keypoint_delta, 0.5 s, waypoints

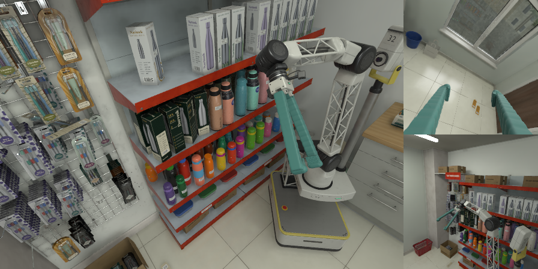R 304 543 487, 17 64 -75, -65 -50 -57, 134. Camera 1955, -5 62 78, 100 9 0

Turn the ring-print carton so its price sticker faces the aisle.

R409445569403479402365440561
